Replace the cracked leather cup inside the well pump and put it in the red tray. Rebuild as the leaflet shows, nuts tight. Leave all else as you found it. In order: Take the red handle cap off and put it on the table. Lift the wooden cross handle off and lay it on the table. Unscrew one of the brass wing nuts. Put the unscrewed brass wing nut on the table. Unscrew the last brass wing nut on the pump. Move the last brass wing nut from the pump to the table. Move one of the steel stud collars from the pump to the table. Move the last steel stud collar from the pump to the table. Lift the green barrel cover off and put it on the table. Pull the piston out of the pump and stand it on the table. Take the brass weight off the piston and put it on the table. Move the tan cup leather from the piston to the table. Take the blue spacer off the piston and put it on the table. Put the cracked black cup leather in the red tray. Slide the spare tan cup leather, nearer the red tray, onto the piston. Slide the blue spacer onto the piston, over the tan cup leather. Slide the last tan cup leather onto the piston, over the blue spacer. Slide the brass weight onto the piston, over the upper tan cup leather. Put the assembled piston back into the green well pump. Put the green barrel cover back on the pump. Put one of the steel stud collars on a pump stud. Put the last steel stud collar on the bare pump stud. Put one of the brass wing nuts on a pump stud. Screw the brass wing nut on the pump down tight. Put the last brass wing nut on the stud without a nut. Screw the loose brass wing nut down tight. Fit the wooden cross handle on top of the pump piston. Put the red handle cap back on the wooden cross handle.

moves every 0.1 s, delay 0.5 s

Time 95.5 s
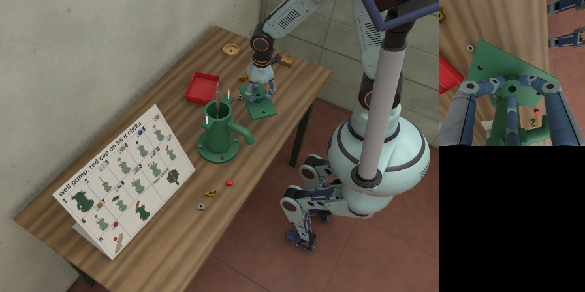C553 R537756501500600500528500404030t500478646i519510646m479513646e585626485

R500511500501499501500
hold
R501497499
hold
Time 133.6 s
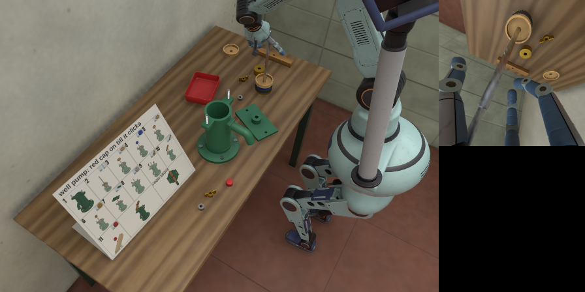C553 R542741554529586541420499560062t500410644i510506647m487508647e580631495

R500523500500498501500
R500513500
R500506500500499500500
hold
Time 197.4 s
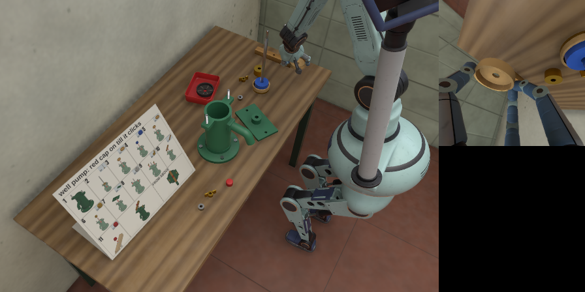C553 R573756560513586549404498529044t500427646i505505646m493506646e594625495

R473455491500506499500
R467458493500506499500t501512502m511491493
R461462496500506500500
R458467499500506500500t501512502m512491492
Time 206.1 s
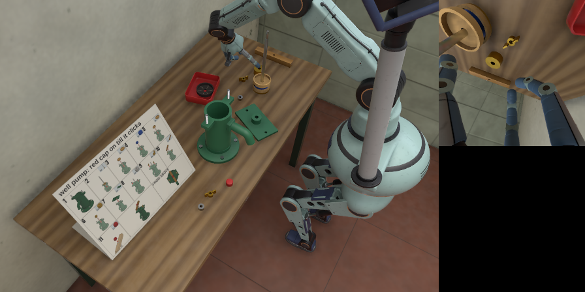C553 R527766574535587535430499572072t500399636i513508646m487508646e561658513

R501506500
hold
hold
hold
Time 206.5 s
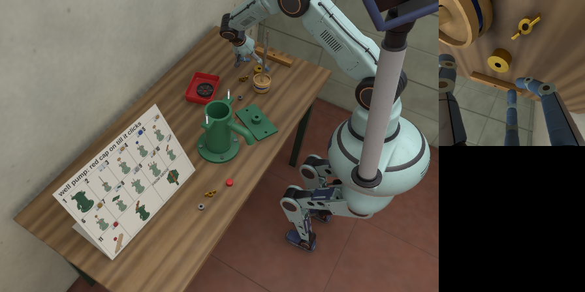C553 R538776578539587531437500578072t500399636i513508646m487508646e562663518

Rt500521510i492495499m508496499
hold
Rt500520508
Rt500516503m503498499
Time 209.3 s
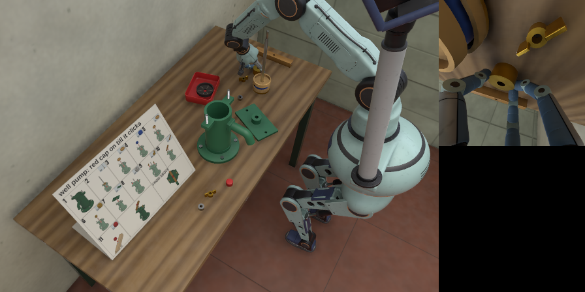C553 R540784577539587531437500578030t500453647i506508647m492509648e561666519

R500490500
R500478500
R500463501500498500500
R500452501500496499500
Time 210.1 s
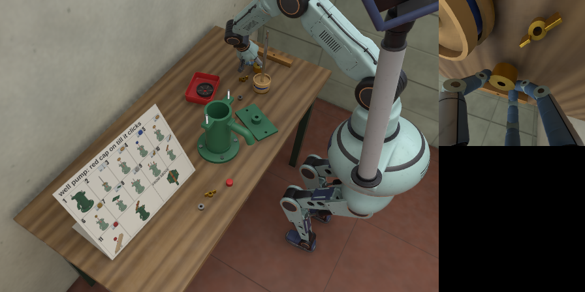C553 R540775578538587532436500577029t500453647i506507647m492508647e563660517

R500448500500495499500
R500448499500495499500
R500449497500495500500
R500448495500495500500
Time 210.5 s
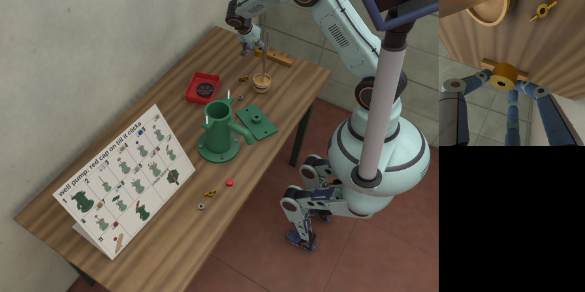C553 R540752578535587535430500572029t500453647i506507647m492508647e571647511

R500449491500495499500
R500451486500495499500
R501453479500495499500
R502458472500496500500
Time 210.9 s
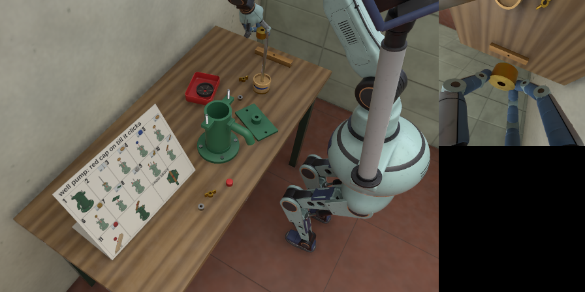C553 R540727578532587538424499565029t500453647i506507647m492508647e579636504

R502466463500495500500
R502477458500495499500
R501492463499496499500
R501504471499497500500
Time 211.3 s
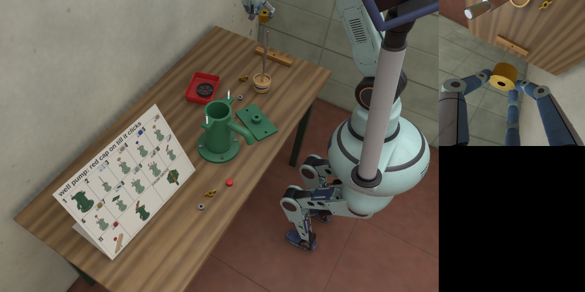C553 R540708572530586540420500560029t500453647i506507647m492508647e587628496

R501509483
R500509492
hold
R500501499499499499500
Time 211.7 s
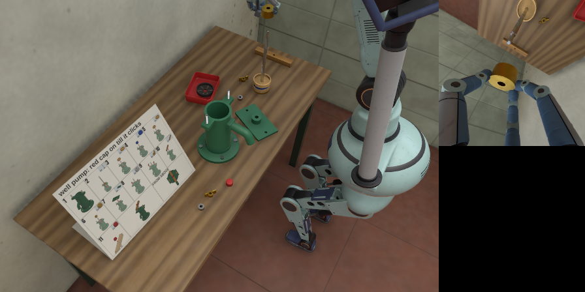C553 R541698555527586543416500554029t500453647i506507647m492508647e596621485

hold
hold
hold
R501508499499500500500
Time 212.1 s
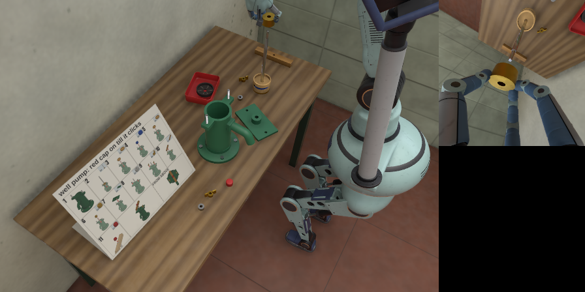C553 R541702551526587543415499553029t500453647i506507647m492508647e597620484

R501518498499500501500
R501523499
R500525500499500500500
R500523500
R500518499
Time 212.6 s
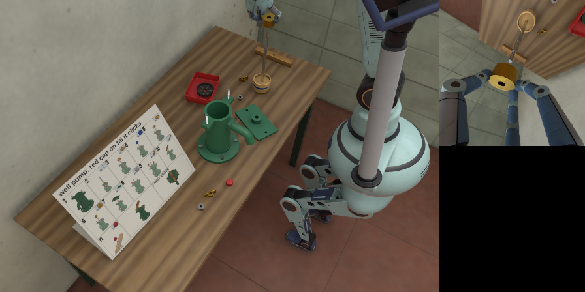C553 R541702550526587542415500552029t500453647i506507647m492508647e596621484

R500509499
hold
hold
hold
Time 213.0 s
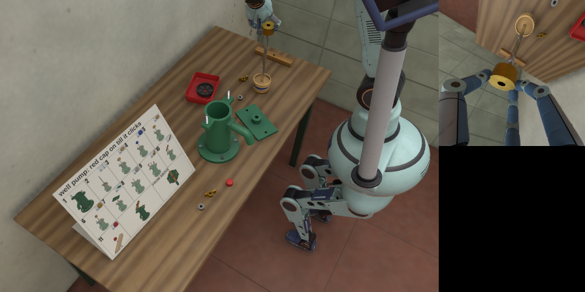C553 R541713550525588541415500552029t500453647i506507647m492508647e594622486

hold
R500499501
R501500501
R501502500
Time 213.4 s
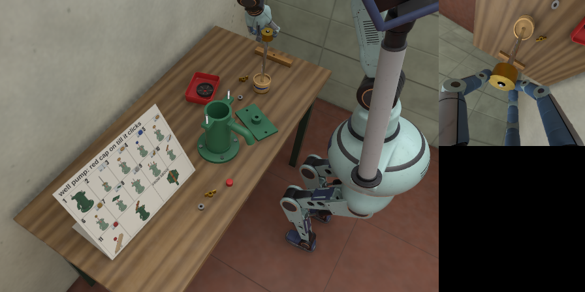C553 R541717550525588541415500552029t500453647i506507647m492508647e593622486

R500504500
R499504500
R500503499
hold
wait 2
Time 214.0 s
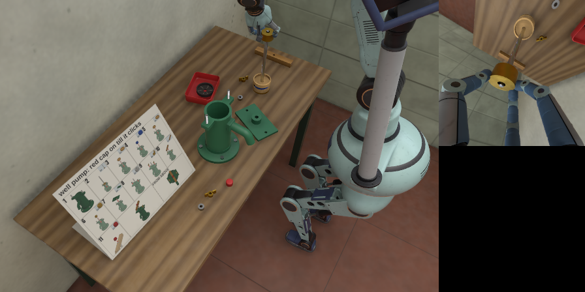C553 R542718550525588541415500552029t500453647i506507647m492508647e592623487

R500510500
R500522500
R500533500
R500539500
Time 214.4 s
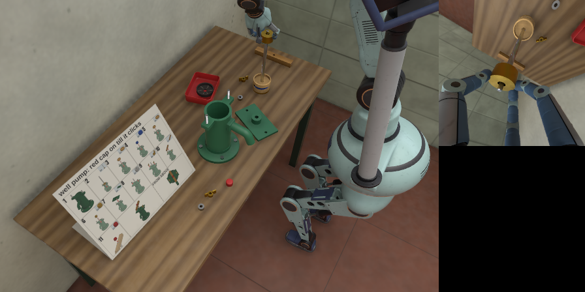C553 R542719550525588541415500552029t500453647i506508647m492508647e592623487

R500542499
R500542499
R500542499
R501542499
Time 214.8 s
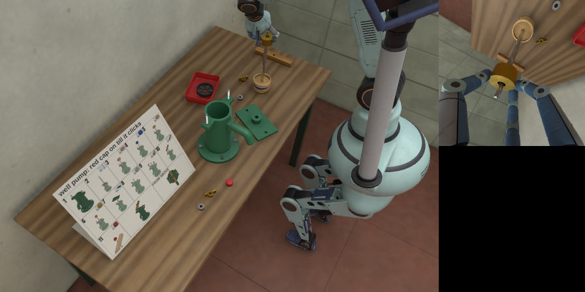C553 R541726550525588541415500552029t500453647i506507647m492508647e588625489

R501542500
R501542500
R500537499
R500531499
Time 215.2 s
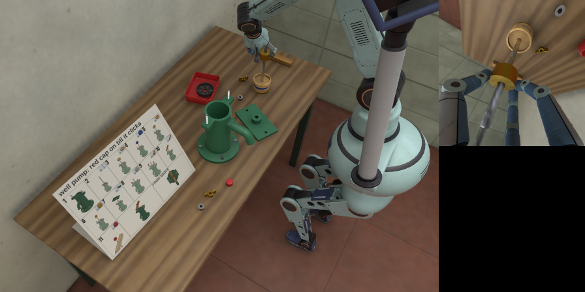C553 R541745550526587541415500552029t500453647i506508647m492508647e579632494

R500521499
R501512500
R500505500
hold
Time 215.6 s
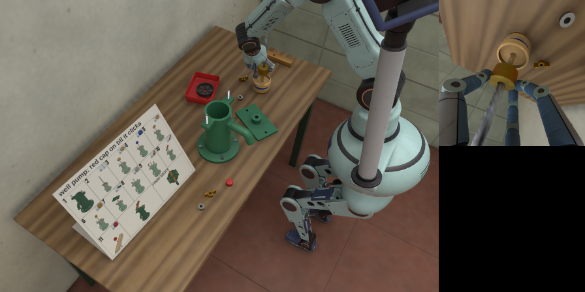C553 R541766550526587541415500552029t500453647i506507647m492508647e570641500

R500499499
hold
Rt500487500i502501500m496502500
Rt500480499i504502500m494503500
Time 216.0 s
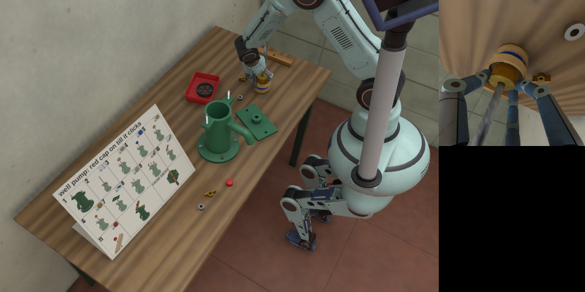C553 R542772550525588541415500552029t500453647i506508647m492508647e566645502

Rt500480498i505503500
R501501500t500484497i505503500m496503500
Rt500498500i501499500m499500500
Rt500504501i500497500m501498500
R500500500t500507501i499494501
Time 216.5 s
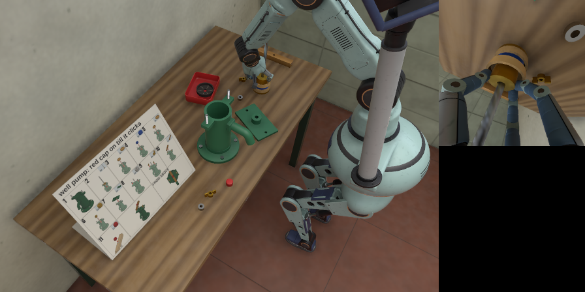C553 R541772550525588541415500552033t500449648i506508647m491508647e566645502

Ri497493501
Ri497493500
Ri496494499
Ri497495497
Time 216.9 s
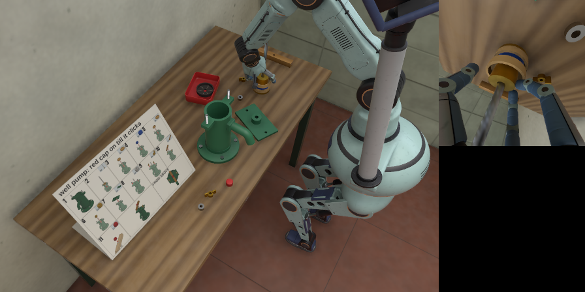C553 R542773550525588541415500552050t500432646i510509646m486510647e566645502

Ri501500499
Ri505504500
R499498499t500511500i499499499m489505499
R494492494t500517500i499499499
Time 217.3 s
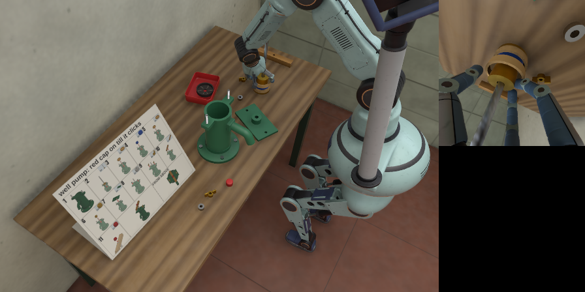C553 R541772550525588541415500552042t500437646i508504648m487509647e566645502

R488483488500499500500t500515500i499499500
R484471484497494501500t500500499i499500500m502499500
R481460483493489501500t500503499i507504497m507496497
R482453485490485501500t500504499i506503496m508495496
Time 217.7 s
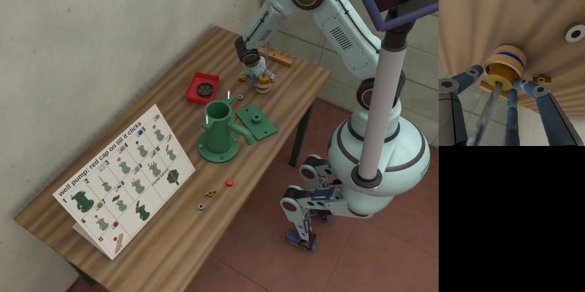C553 R542772550526588541415500552043t500438646i509506647m487509647e567645502

R485450488489484501500t500512501i515509501m495502501
R488449492490484501500t500511501i512507503
R491448494490484501500t500511501
R495448496489484501500t500512500
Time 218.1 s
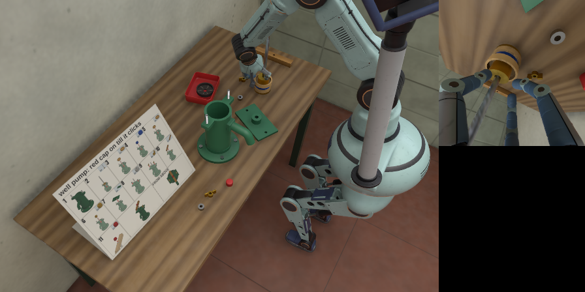C553 R536763545522589540412501547039t500451646i508505647m480512646e571637496

R499448499489484501500t500510497i488493494m513493494
R505448503490484501500t500504500i501500500m500501500
R511450507490484501500t500501501i503502501
R521458513490484501500
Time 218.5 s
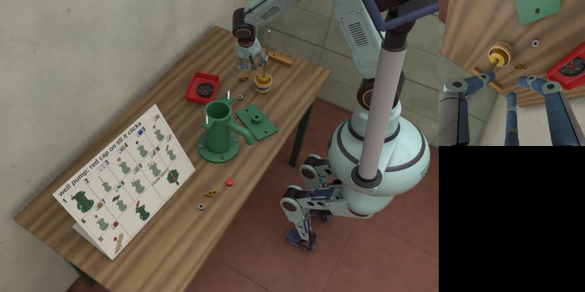C553 R530741540512595530403505524042t500463647i521512646m478512646e585627490

R529468518490484501500t500501500
R531486519491487500500
R528501517493489500500
R518509511495492500500
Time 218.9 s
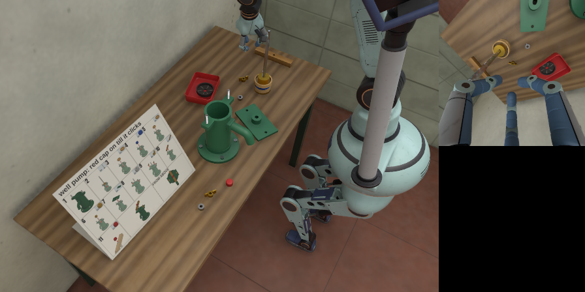C553 R531715540503599515400504496033t500472646i520512646m480512646e596621486

R508509505497495500500
R502506502
hold
hold
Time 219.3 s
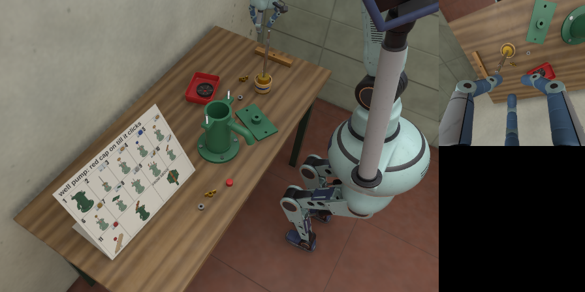C553 R542707546500600504403501477037t500473646i523513647m477514647e602619486

hold
hold
R503509499t500505500i496497500m504497500
R506520499
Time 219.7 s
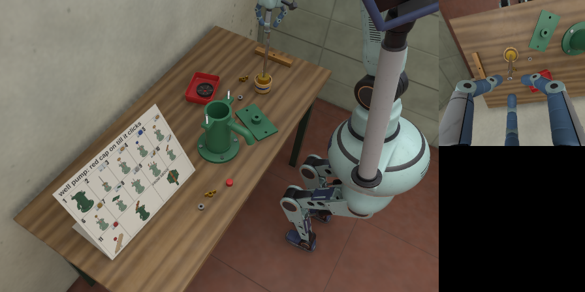C553 R546710548500600500404500471037t500473646i523514647m477514647e601620488

R504530499i496497500m505497500
R501535500t500505500i495498500m505497500
R500528500i495498500m505497500
R500518500t500505500i495498500m505497500
R501508499t500505500i495497500m505497500
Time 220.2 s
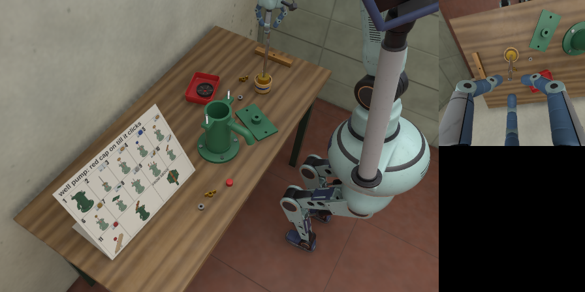C553 R547713548500600500404500471033t500476646i522512647m479512647e601620488

Rt500505500i495497500m505497500
R500500500t500505500i495497500m505497500
Rt500505500i495497500m501500499
Rt500505500i495497500
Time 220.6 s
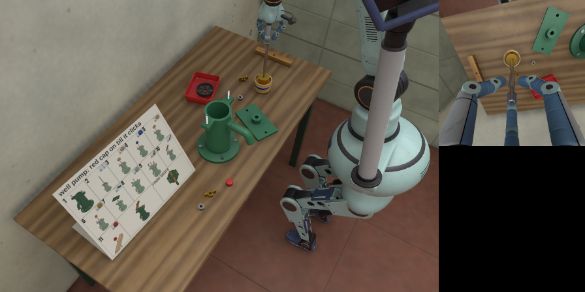C553 R547726548500600500404500471020t500482646i516509647m485509647e598622491

Rt500504498i494496497m509495496
Rt500511493i485491489m519489489
Rt500516489i479487483m526485483
Rt500516490i479488484m524486484
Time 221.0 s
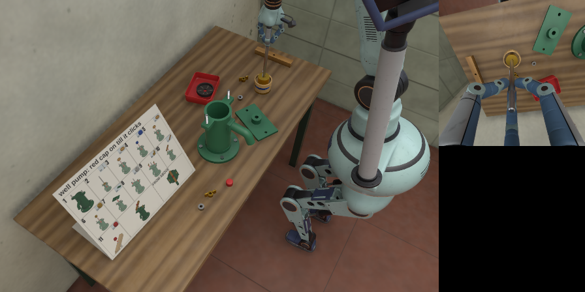C553 R547727548500600500404500471010t500487647i511507647m488507648e598622491

hold
hold
hold
hold
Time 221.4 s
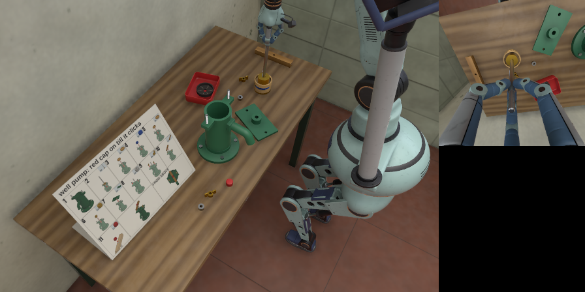C553 R547727548500600500404500471007t500489646i509505646m489506647e598622491

hold
R500489500t500518489i476487482m527484481
R500477500t500519489i475487481m527484480
R500461500t500522486i472485477m531482476
R500445500500499500500t500525483i469484472m533481471
R499441499500498500500t500527481i466482469m536479467
R498446497500497500500
R497449495500495500500
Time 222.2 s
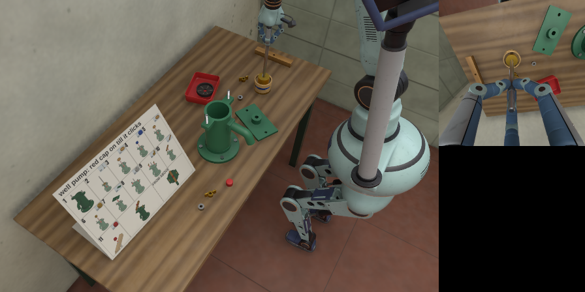C553 R547725548500600500404500471006t500489646i509505646m489506647e599621490

R496453493500494500500
R494456490500492500500
R492458488500491500500
R490460484500489500500
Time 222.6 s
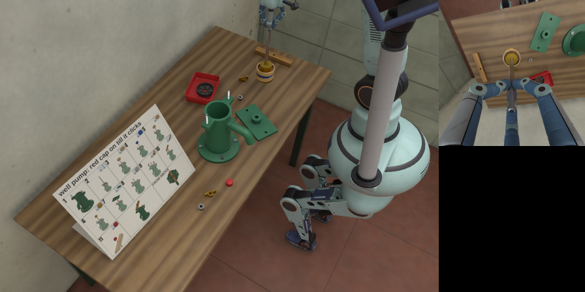C553 R547704547500600500405500469006t500489646i509505646m489506647e604619485

R488462480500488500500
R486464478500487500500
R484466475499486500500
R482469472499486500500
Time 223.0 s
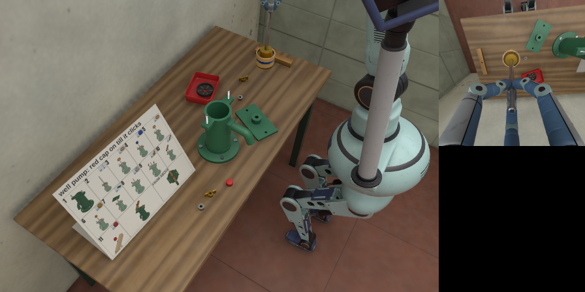C553 R544684543500600500410500457006t500489646i509504646m489506647e606618482

R481471469500486500500
R480474467500486500500
R480477466499486500500
R479482465499485500500
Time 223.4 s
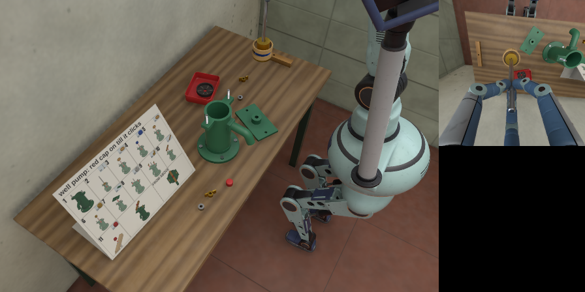C553 R539671535500600501418500442006t500489646i509504646m489506647e606617480

R478487463500485500500i466483469m535479467
R478492462500486500500
R477494461499486501500
R477496459499486500500
